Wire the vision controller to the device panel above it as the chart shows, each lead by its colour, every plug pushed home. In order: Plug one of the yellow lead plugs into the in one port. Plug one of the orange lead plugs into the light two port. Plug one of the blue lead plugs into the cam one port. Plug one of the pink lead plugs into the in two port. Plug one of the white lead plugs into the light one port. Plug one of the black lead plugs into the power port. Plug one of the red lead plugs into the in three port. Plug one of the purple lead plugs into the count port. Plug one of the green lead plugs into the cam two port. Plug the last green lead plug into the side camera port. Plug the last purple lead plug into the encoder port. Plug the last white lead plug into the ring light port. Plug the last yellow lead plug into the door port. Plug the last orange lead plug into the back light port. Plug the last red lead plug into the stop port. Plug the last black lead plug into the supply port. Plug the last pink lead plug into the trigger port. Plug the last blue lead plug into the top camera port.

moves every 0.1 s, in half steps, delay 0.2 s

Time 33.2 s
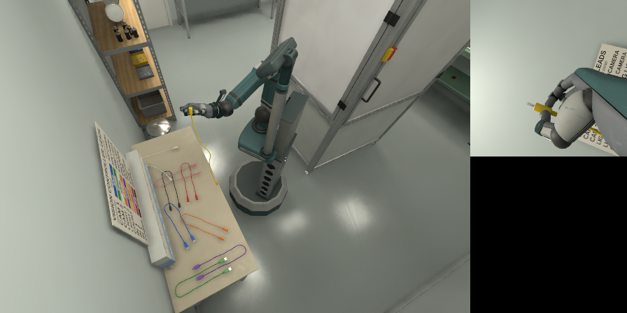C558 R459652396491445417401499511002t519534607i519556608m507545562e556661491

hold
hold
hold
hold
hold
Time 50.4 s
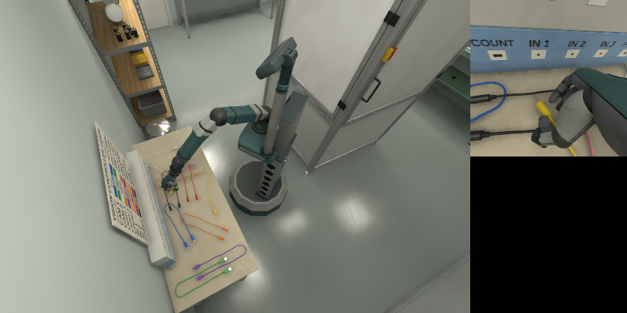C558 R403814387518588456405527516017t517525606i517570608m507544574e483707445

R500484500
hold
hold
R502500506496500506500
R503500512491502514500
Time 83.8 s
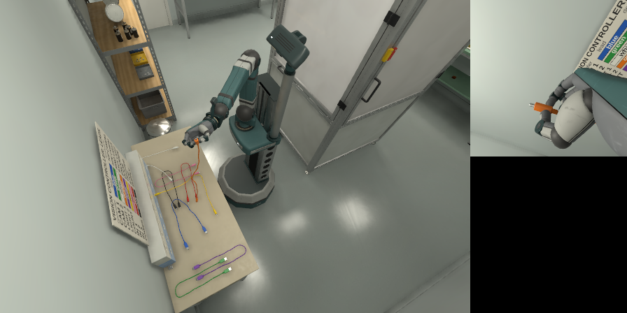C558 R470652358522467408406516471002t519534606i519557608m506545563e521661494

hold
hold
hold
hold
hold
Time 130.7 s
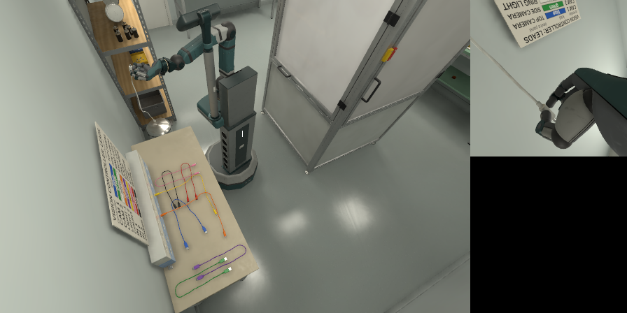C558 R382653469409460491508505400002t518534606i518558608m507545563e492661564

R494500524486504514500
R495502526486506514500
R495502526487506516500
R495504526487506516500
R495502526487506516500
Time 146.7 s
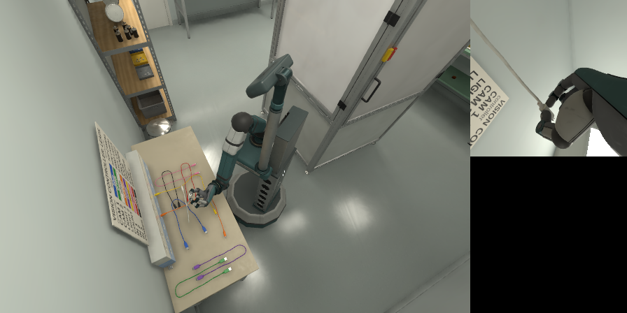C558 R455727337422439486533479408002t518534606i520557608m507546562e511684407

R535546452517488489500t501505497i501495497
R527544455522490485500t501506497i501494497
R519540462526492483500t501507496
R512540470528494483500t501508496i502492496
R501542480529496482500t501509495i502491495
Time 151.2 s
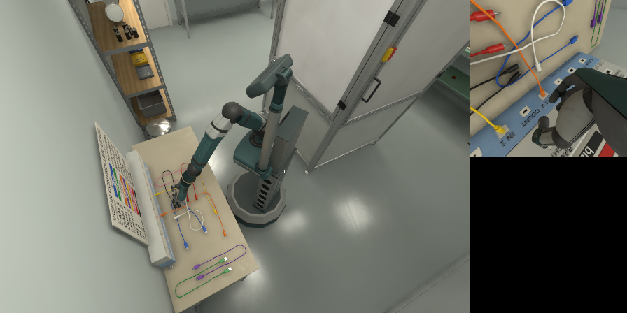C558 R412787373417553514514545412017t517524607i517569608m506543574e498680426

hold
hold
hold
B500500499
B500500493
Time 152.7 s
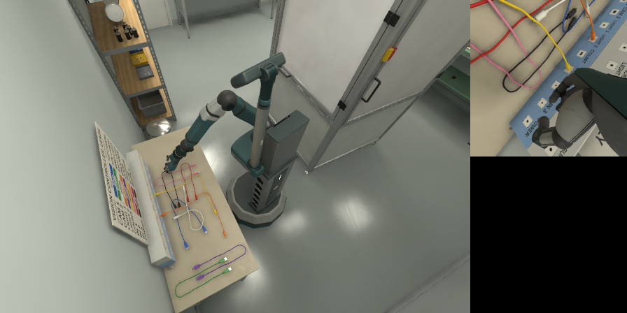C558 R394789431427553543481545413017t517524607i517569608m506543574e493680447

B500500422
B500500425
B500500430
R500500500 B500500437
B500500444
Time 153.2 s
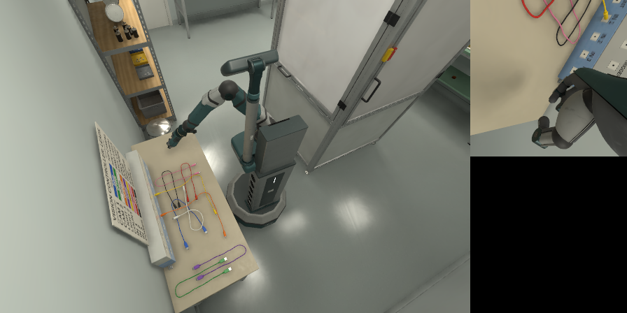C558 R396789476442553562457545422017t517524607i517569608m506543574e495680464

B500500453
R500498500 B500500464
R499498498 B500500475
B500500487
R499500498 B498500499
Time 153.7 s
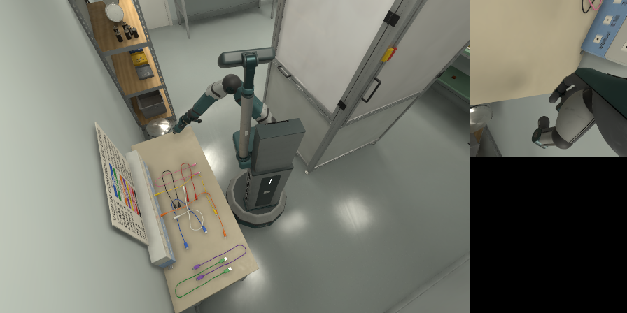C558 R402788501453553570445545429017t517524607i517569608m506543574e499680474

B491500510
B481500522
R502498495 B471499533
B462498544
R501500497 B454498552
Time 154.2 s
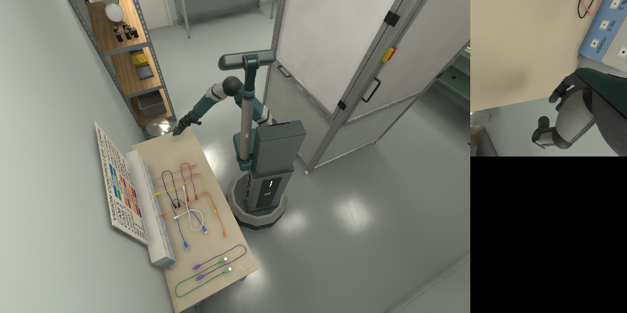C558 R401789486449554568449545427017t517524607i517569608m506543574e499680463

B447497558
B441496566
R501498497 B436496571
B433496573
B431495576
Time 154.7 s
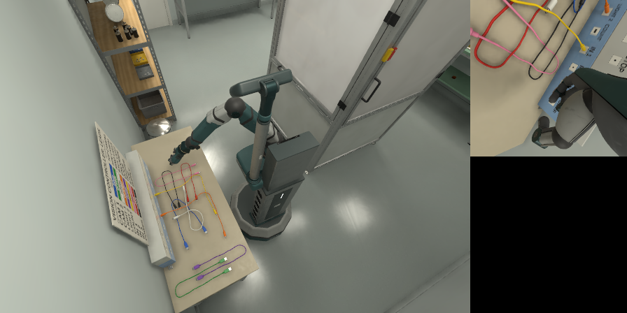C558 R405789421435554554467545417017t517524607i517569608m506543574e505680422

B431495578
B432495575
B435495572
B439496567
B444496560
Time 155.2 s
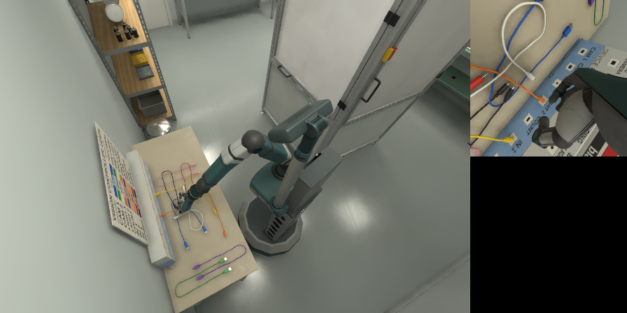C558 R430789346423554534492545411017t517524607i517569608m506543574e526680375

B452497553
R499500503 B459498545
B468498534
B478499524
R499500503 B488499512
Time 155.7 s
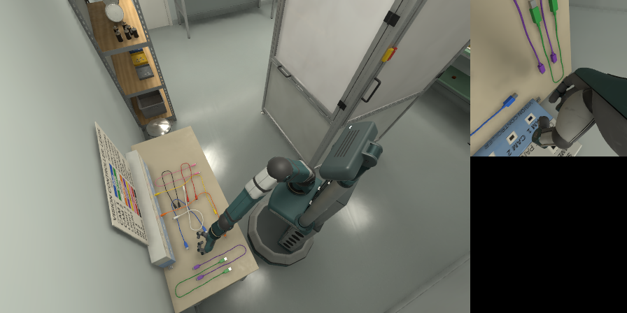C558 R459788300417553519509545411017t517524607i517569608m506543574e548680347

hold
hold
hold
hold
hold
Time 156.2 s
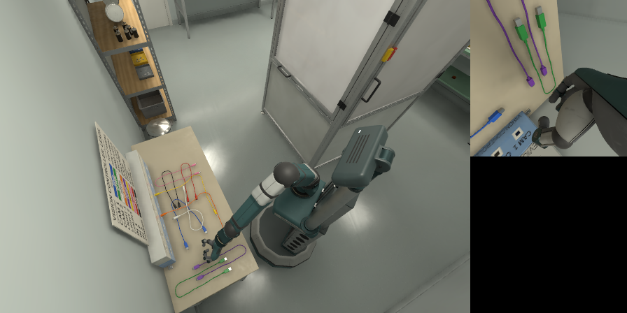C558 R462789296417553517511545411017t517524607i517569608m506543574e550680344

hold
hold
R493500520497506499500
R480500542496514500500
R470502566493520499500
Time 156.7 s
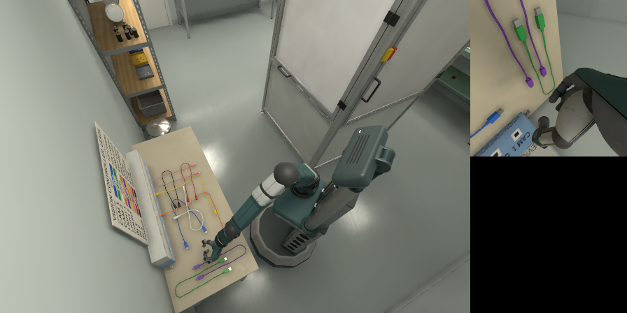C558 R462789297418554518510544411017t517524607i517569608m506543574e550680345

R462502584490526497500
R455504598488532498500
R452508605486536497500
R449516611484538498500
R451518610483538500500
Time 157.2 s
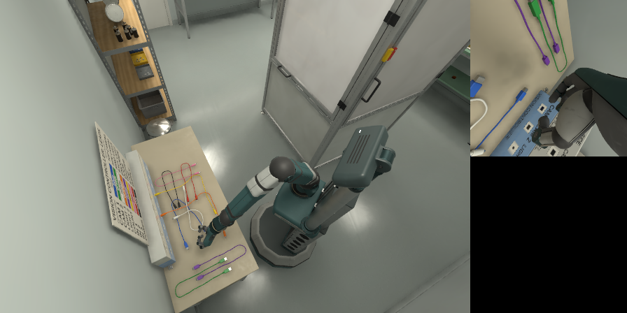C558 R452790320426558533487535407017t517524607i517569608m506543574e546680352

R451520610483538500500
R450522608483538500500
R451524610481538501500
R451524610482536503500
R453526609482536503500
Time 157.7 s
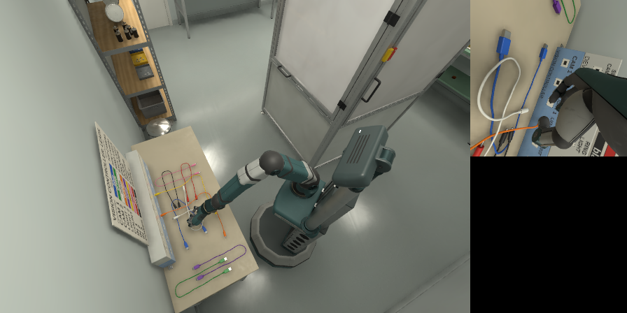C558 R439796348440565546455520413017t517524607i517569608m506543574e537686362

R452528607484534502500
R454532607484532504500
R455536604487530505500
R458536599489526504500
R461536591491524504500
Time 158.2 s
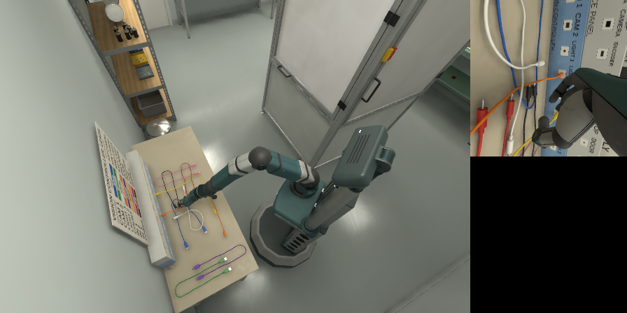C558 R427805377453572552430506429017t517524607i517569608m506543574e527695373

R471530572493518503500
R480522551494512502500
R490510528497506503500
hold
R501498502500500500500
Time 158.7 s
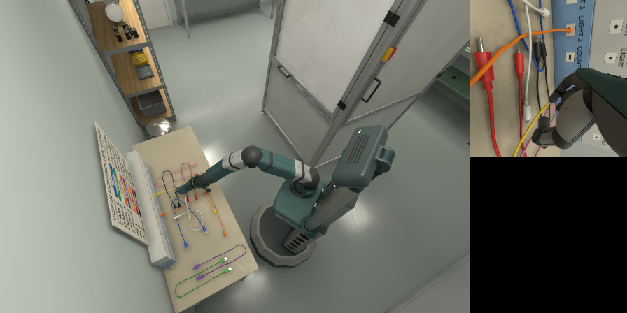C558 R420812393460574553420500440017t517524607i517569608m506543574e521704380

R500500500
hold
R500502500t501504500i501496500
R500510504498502505500t500503499i500497499
R499522507496504506500t500503500i500497500
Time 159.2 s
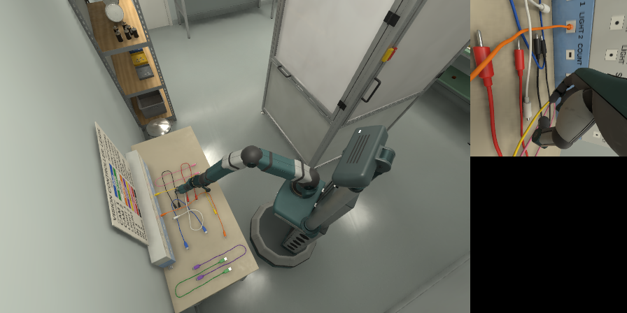C558 R420812393460574553420500440016t517525607i517569608m506543574e521705380

R499530507496504506500t500503499i500497499m500500499
R500530504496504506500t500501500i500499500m500501500
R501524502t500502499i500497499m500500499
R497516499t500499501i500501501m500500501
R494510496
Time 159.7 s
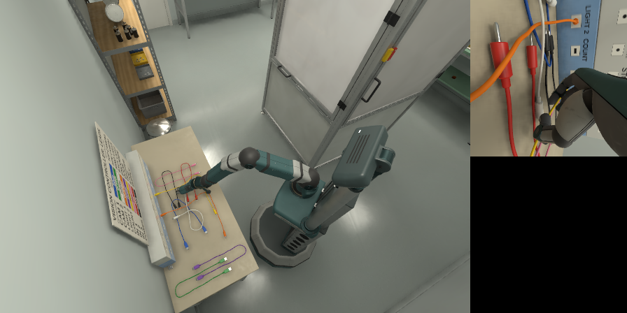C558 R420818395458574552418494443010t517529606i518565607m506544573e519710381

R491504495
R492502497500498500500
R494504496
R497508497
R499508498
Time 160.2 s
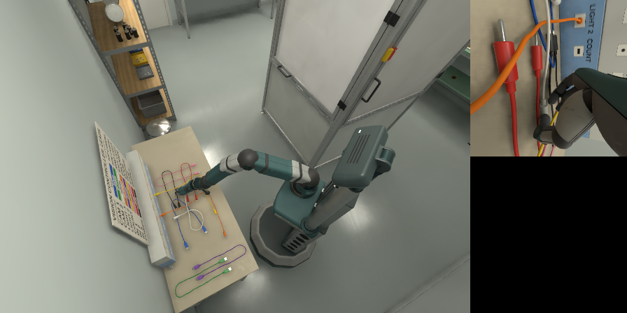C558 R418820394458574552419494442012t517528607i518566608m506543574e517712381

Rt501500500
Rt502500500
hold
R500504500500500500500
Rt503500500
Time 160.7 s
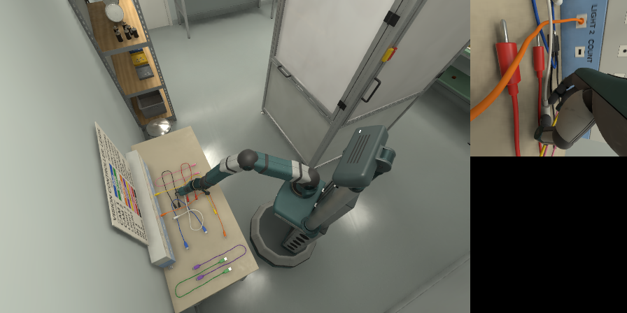C558 R418821394458574552419494442012t516528606i518566608m506543574e517712381

hold
R499504498t502505500i500495500
hold
Ri501495500
Ri501494499
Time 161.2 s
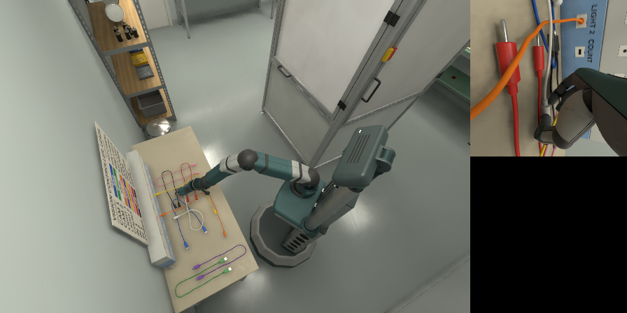C558 R418821393458574552419495442008t516530606i518563608m506543574e517712381

hold
Rt501502500i500495500
Rt502499500i500499500
R501504502t502503499i501497499m500500498
Rt502506498i501495497m500500497
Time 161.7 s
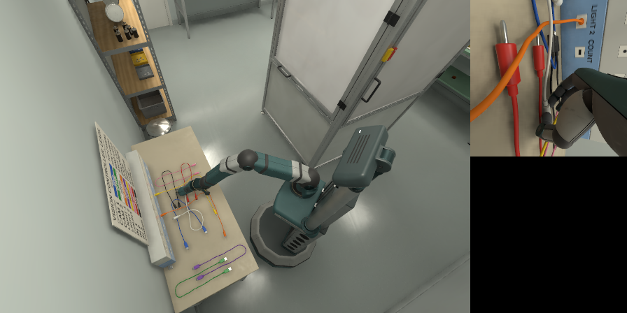C558 R418821393458574552419495442004t516532606i518557608m506543574e517712381

Rm500500497
Ri501495498m500500497
Rm500500497
Ri501494498m500500497
Rt502505498m500500497
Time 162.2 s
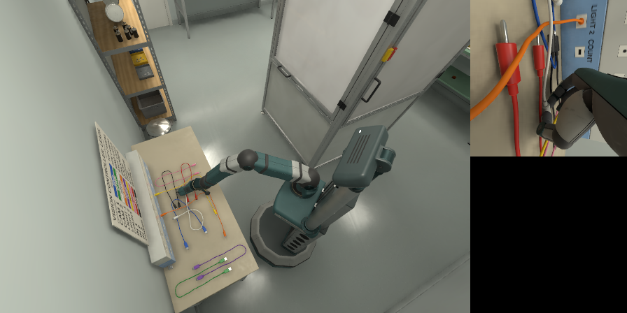C558 R418821393458574552419494442002t516534606i519557608m506544570e517712381

hold
R500504500t502506497i501493496m500500497
R500496500t502508496i501491495m500500497
R500486500m500500497
R500472500503498501500m500501498
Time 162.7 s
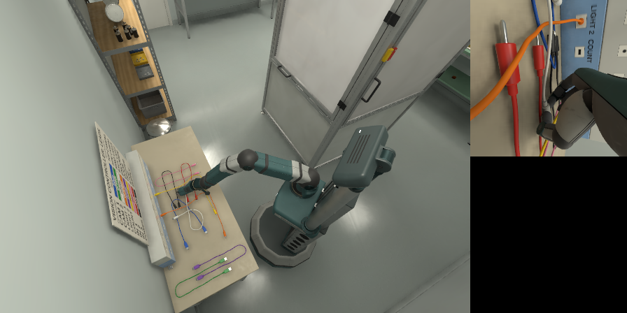C558 R418820393458574552419495442002t517533607i519556608m506544565e517712381

R501460497503498503500
R504448494505496507500
R507438491509492507500
R508428488513490510500
R509422486517488515500
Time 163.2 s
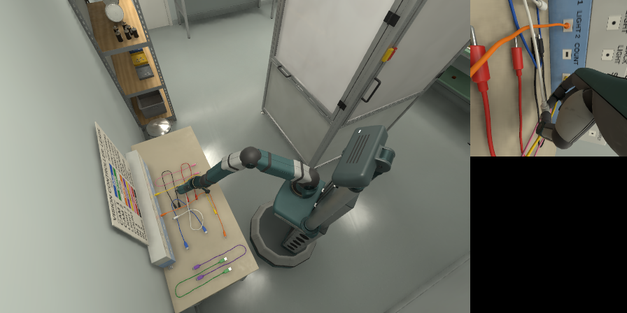C558 R418809392453570554421494439002t517533607i518556608m506545563e522704380

R512418482520486518500
R513414480523486519500
R513414480523486521500
R513414480525486520500
R512412480525488520500
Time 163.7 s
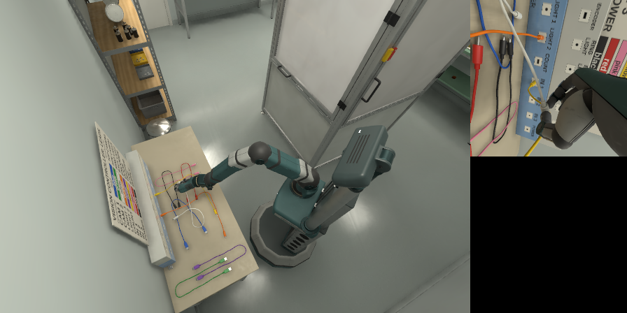C558 R421786387436550558430494428002t517533607i519556608m506545563e531690377

R512410480523490521500
R513410480522490522500
R513410478521490520500
R513408478523492519500
R513406480523492519500
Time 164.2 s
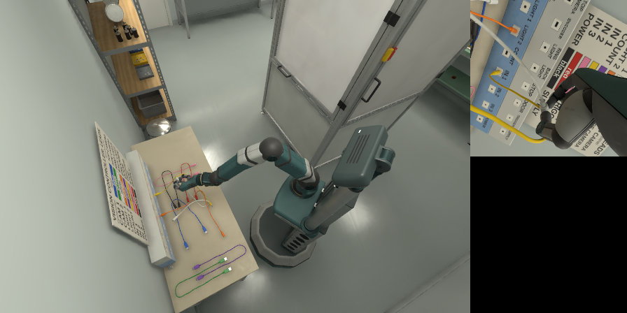C558 R424761381423524559439498421002t517533607i519556608m506545563e541680374

R512406480520494518500t501506497i501495498
R511406478518494519500
R511408478517494517500t500501502i500499502m500499511
R511406478517496517500t500502502i500501502
R511408478517496515500t500503502
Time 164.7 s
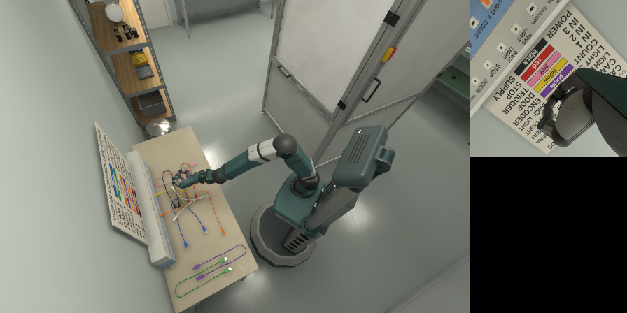C558 R427734375417500556444503418000t518539605i520550606m507544566e553672373

R509440486510498509500t500502500
R504478494t500502498i500497499m500500499
R498498501501500502500m500500497
R498500501m500500497
Rm500500497
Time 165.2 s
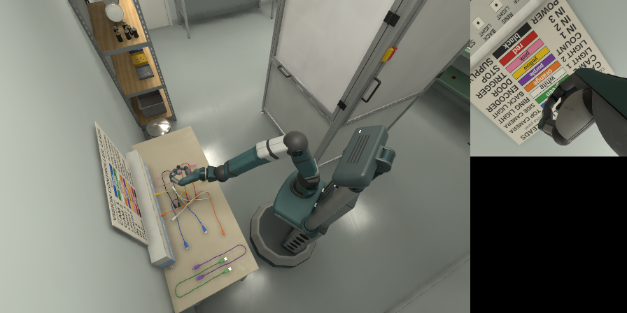C558 R429721372417489554445506417000t517540606i519551608m507543572e560669372

Rm500500497 B500500500
hold
R503510501492500497500t501500500i500501500m500500499
R507524501477500492500t500494501i499509500m500500502
R512542502461500488500t500488500i498516500m500501504
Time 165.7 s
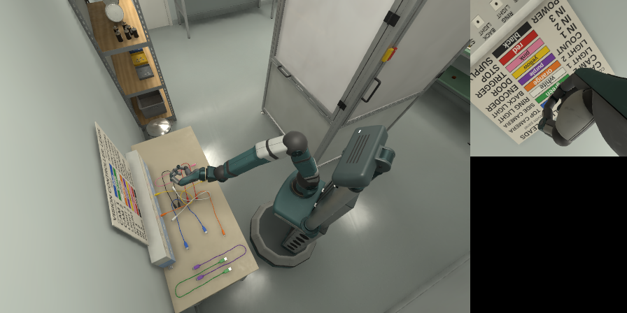C558 R429722372417491555445504417000t517539606i519551608m507544569e560669372

R515558500446502483500t500488500i498516500
R516570502434504479500t500490501m500500502
R516576502426508478500t499495500m500499502
R514578503426510476500
R514578503424514477500
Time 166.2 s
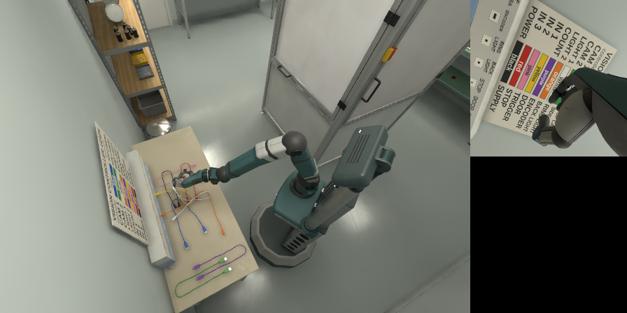C558 R433739373420533551441471425017t517525607i517569608m507544573e558669373

R515578505425518478500
R514580507426520478500
R513586506429522479500
R513592506434524481500
R513596506442524484500
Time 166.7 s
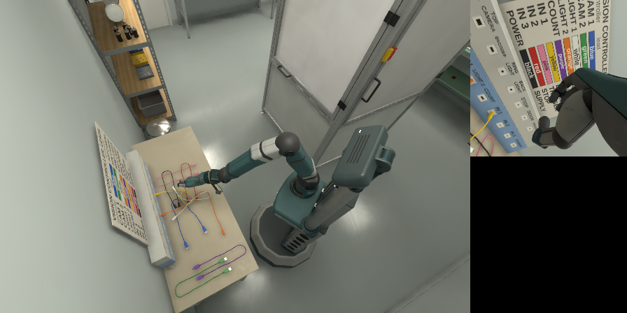C558 R437763373438575524422447466017t517524606i517569608m507543574e552673374

R511594506450522488500
R510582504460518490500
R510566504471514492500
R506540504483508496500
R503516501
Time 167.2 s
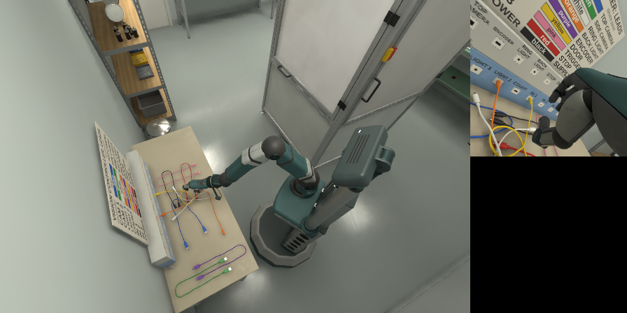C558 R441786373450586499414450504017t517524606i517569608m507543574e540681375

hold
R500498500500500500500
hold
hold
B503500498
B510500492
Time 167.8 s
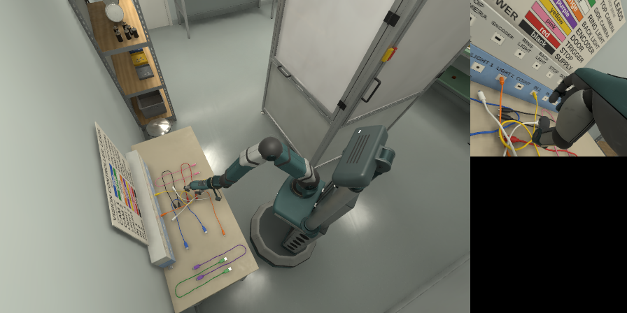C558 R441788373450587497413451507017t517524606i517569608m507543574e539682376

B519500486
B529500481
B539499476
R499502503 B547499469
B554499463
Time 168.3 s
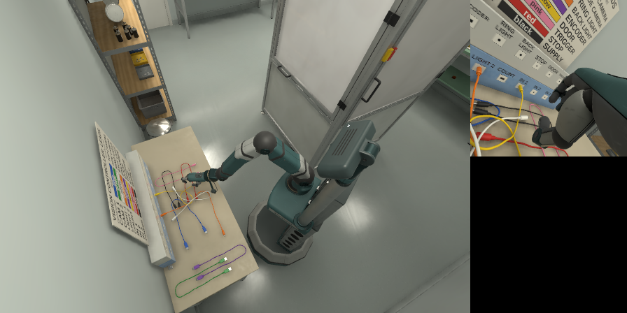C558 R432788392450587501414450513017t517524606i517569608m507543574e530682388

R501500502 B560498457
B564498452
B567498450
B568497448
R501500502 B568497447
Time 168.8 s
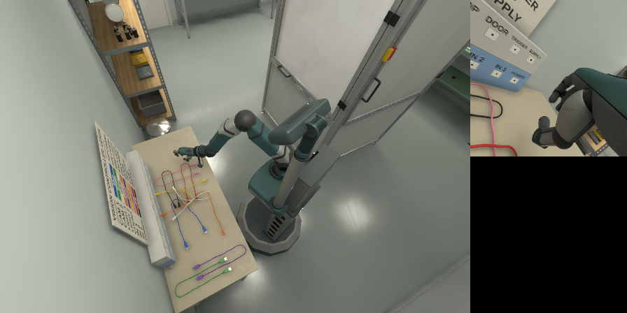C558 R414788443451587509417451527017t517524606i517569608m507543574e510682422

B567497449
B565498450
B561498453
B556498456
B549498461
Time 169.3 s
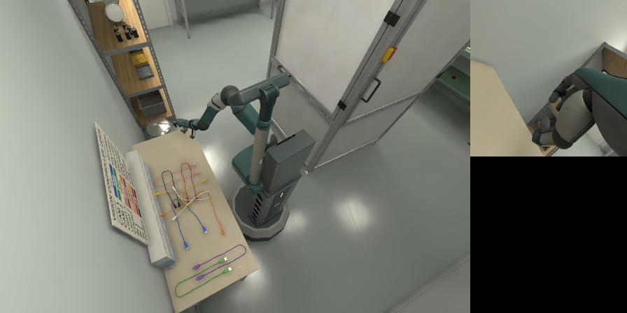C558 R405788501454587518424451543017t517524606i517569608m507543574e495682462

R502498499500500500500 B540499468
B531499476
R501498497 B522500483
R501498497 B512500491
B504500498
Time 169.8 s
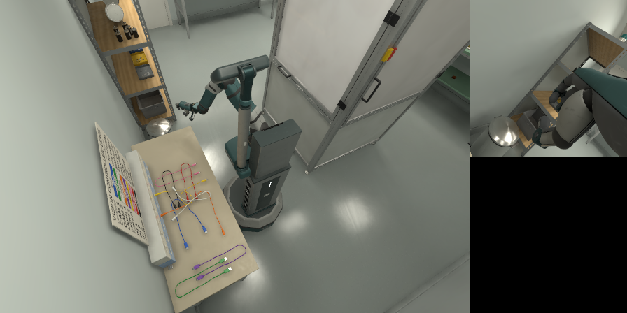C558 R405788534456587523429451551017t517524606i517569608m507543574e490682486

R501498497 B500500509
B499500524
R498502501 B500500539
R499500498 B500500551
R499498498 B500500561
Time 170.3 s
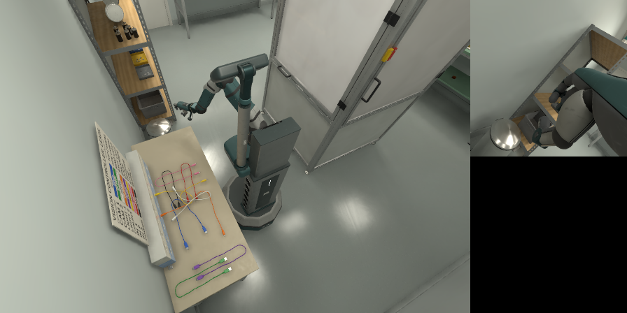C558 R399788526455587520426451546017t517524606i517569608m507543574e487682483

R499498498500500500500 B500500569
R499500498 B500500573
B500500575
B500500572
B500500568
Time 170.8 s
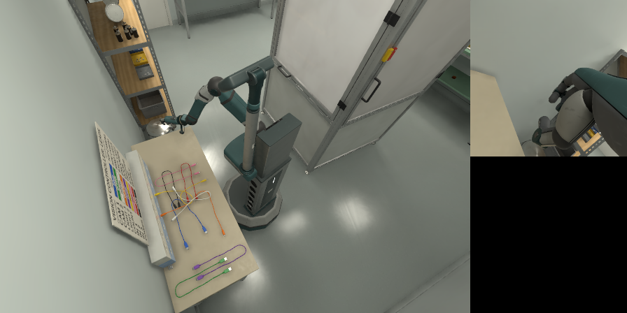C558 R382788486451587508417451526017t517524606i517569608m507543574e478682467

B500500560
B500500549
B500500537
R501500502 B500500523
hold
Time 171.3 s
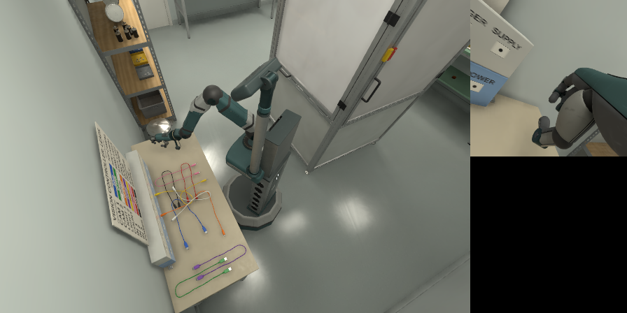C558 R377788452451587498413451508017t517524606i517569608m507543574e475682453

R501500504
hold
hold
hold
R507486484497498499500
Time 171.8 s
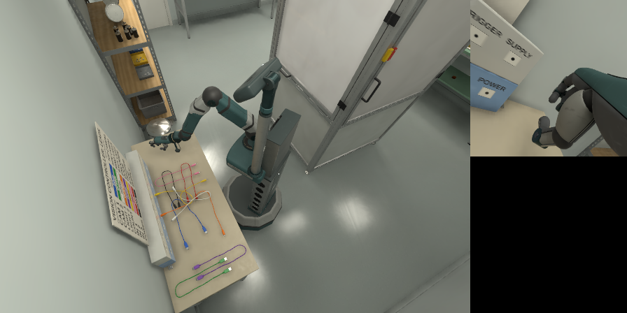C558 R377788450451587497413451507017t517524606i517569608m507543574e475682452

R516472464495496498500
R526456442492492497500
R531444425490490497500
R535438415488490496500
R536434408487488494500
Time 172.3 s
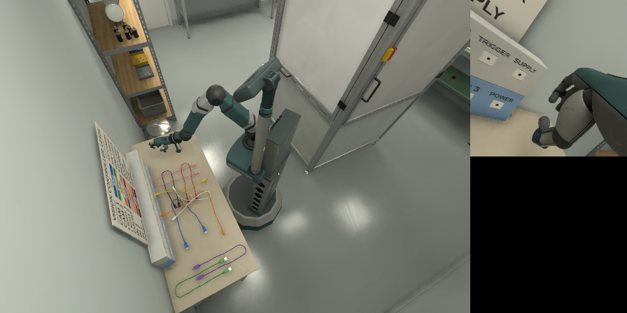C558 R382780439452587490412453505017t517524606i517569608m507543574e483676449

R539438405486488493500
R540446400484488493500
R540460396484488491500
R541474393483488490500
R542488390480488488500
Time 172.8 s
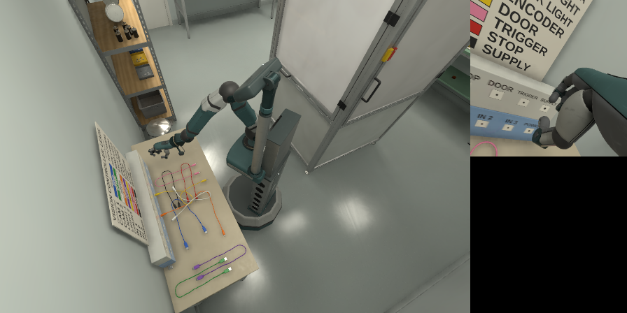C558 R392765413459588474409458501017t516524606i517569608m507543574e498668444

R545496385480488487500
R546500383481488484500
R546500383481488484500
R547500385481490486500
R547502385483490483500
